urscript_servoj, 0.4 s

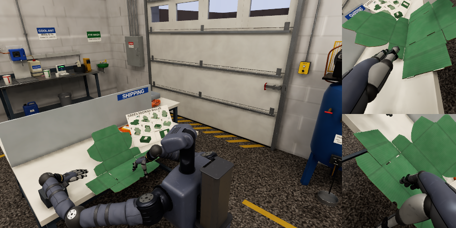R joints 64 16 -55 128 39 -115 63, 435 -3 888, 5 1 -100, 96 26 5, 96, tips 27 -4 125, 21 107 124, 4 109 125, -13 110 121, -30 108 100. L joints 75 45 -55 50 113 -80 -68, 658 327 857, 9 -22 -97, -37 90 -24, 30, tips 56 -104 74, 26 -144 97, 5 -153 102, -17 -145 97, -40 -123 85. Torso joints 528. Base. Camera -471 621 1739, 65 -65 -38, -71 -70 -2
servoj([1.1184, 0.2747, -0.9659, 2.2329, 0.6877, -2.0089, 1.1080]) # right
rq_move(0) # right
set_thumb([0.027, -0.004, 0.125]) # right
set_index([0.021, 0.107, 0.124]) # right
set_middle([0.004, 0.109, 0.125]) # right
set_ring([-0.013, 0.110, 0.121]) # right
set_little([-0.030, 0.108, 0.100]) # right
servoj([1.3008, 0.7888, -0.9664, 0.8728, 1.9779, -1.3971, -1.1861]) # left
rq_move(176) # left
set_thumb([0.056, -0.104, 0.074]) # left
set_index([0.026, -0.144, 0.097]) # left
set_middle([0.005, -0.153, 0.102]) # left
set_ring([-0.017, -0.145, 0.097]) # left
set_little([-0.040, -0.123, 0.085]) # left
set_torso([0.528])
set_base([0.000, 0.000, 0.0000])

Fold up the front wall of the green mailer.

servoj([1.1267, 0.2888, -0.9743, 2.2234, 0.6951, -1.9874, 1.1080]) # right
rq_move(13) # right
set_thumb([0.015, -0.002, 0.124]) # right
set_index([0.021, 0.096, 0.126]) # right
set_middle([0.004, 0.100, 0.125]) # right
set_ring([-0.013, 0.101, 0.121]) # right
set_little([-0.028, 0.100, 0.105]) # right
servoj([1.2782, 0.8105, -0.9636, 0.9289, 1.9815, -1.3753, -1.1633]) # left
set_index([0.027, -0.143, 0.097]) # left
set_torso([0.529])
set_base([0.000, 0.000, -0.0001])
